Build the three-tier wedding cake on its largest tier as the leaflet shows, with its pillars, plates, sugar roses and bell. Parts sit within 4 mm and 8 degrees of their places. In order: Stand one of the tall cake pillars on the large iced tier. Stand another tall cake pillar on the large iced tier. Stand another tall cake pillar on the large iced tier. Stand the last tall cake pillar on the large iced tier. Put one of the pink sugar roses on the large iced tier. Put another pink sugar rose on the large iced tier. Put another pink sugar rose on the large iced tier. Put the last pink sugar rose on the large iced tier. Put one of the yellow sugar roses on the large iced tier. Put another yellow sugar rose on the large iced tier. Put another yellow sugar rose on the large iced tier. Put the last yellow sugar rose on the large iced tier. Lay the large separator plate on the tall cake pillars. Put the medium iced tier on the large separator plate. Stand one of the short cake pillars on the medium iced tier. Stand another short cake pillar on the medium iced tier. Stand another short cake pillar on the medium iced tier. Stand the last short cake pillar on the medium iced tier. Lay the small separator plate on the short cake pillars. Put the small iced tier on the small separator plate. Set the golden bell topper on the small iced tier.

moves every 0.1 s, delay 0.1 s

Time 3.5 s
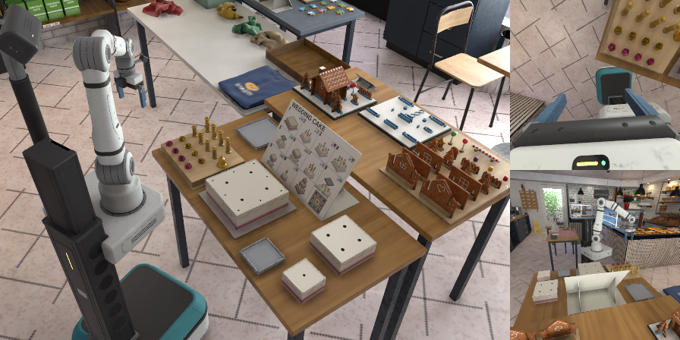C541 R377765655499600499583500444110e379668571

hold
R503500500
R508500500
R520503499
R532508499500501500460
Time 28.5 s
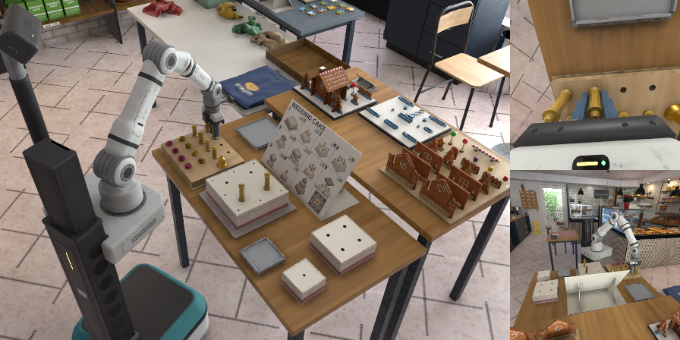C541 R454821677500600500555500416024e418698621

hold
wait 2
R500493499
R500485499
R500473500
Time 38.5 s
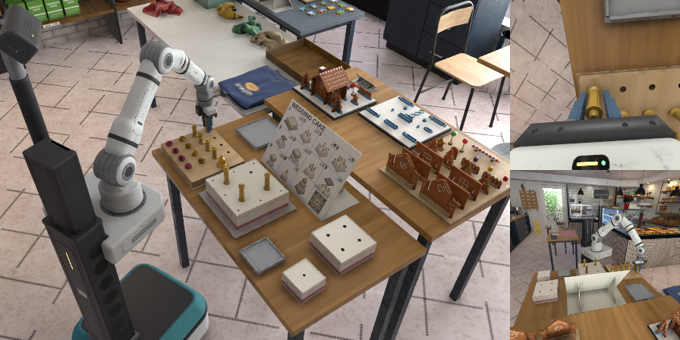C541 R446822690500600500555500416027e414701627

hold
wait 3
R500493500
R500484500
R500473500
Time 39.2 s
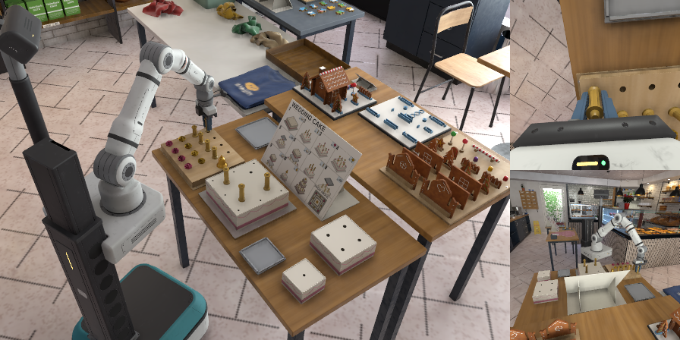C541 R446821690500600500555500416023e414701627

R501467498
R505467492
R510471482
R518476469
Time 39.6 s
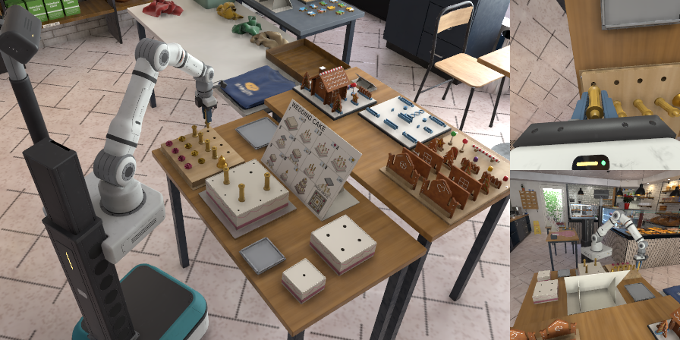C541 R447808688500600500555500416023e412695622

R523479459
R527482453
R527483452
R527485452
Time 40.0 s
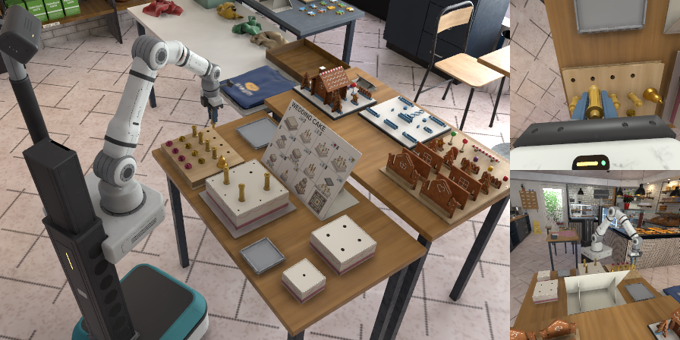C541 R456799673500600500555500416023e413687610

R528487451
R528488451
R528488451
R528488451
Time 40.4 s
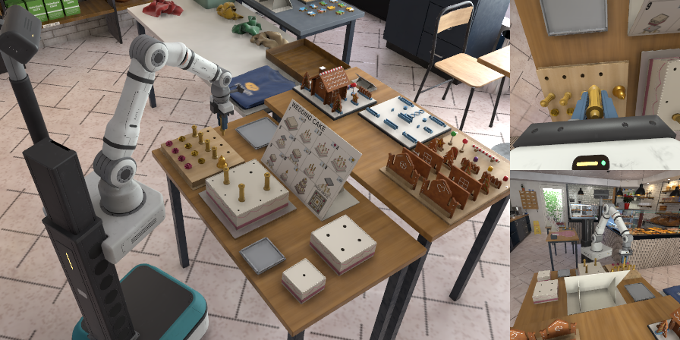C541 R467794653500600501555501416023e415681597

R528489451
R528489451
R528489451
R528489451
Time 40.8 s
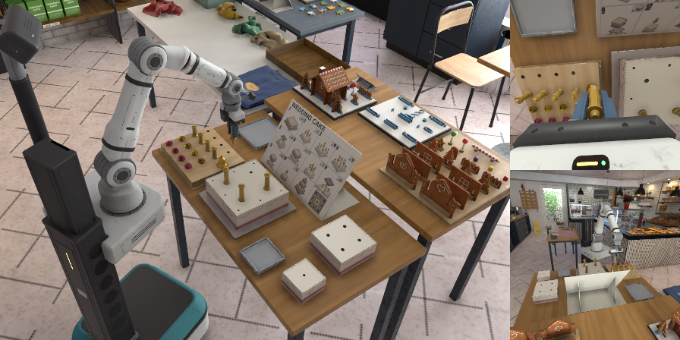C541 R479789632500600501555501416023e416678587

R528490452
R527491454
R524493458
R517496469
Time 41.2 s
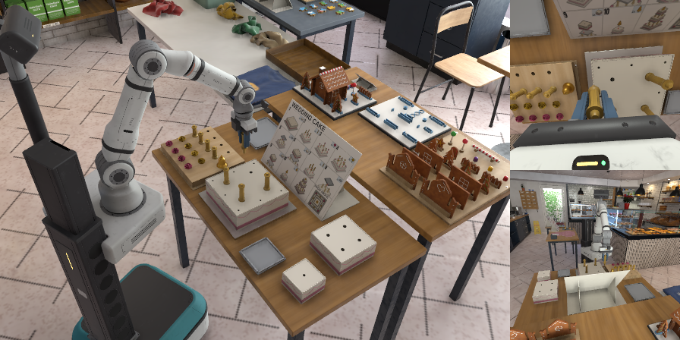C541 R490785612500600501555501416023e418677578

R511500482
R505508492
R502514498
R500513500
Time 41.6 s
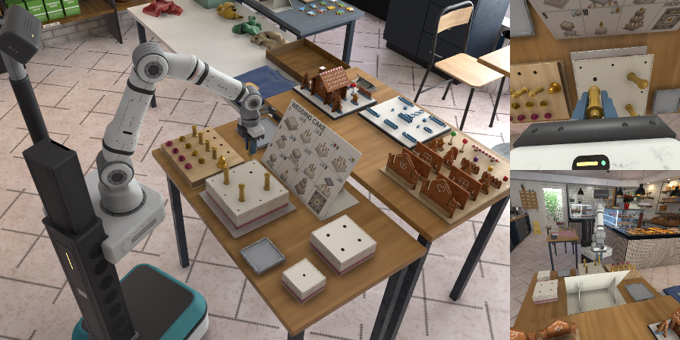C541 R495785603500600501555500416023e420678575

R500507500
hold
hold
hold
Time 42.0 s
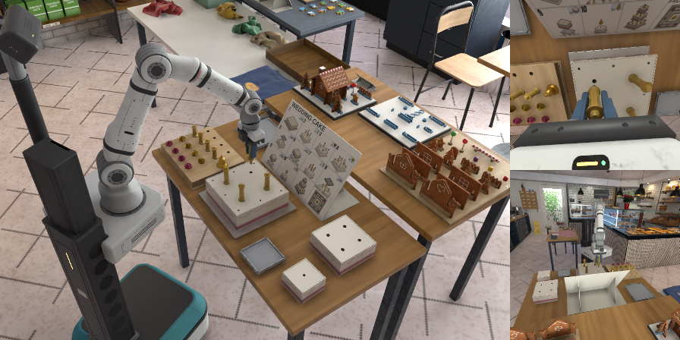C541 R495789602500600500555500416023e422679576

R499505500
R499511500
R499517499
R500520499
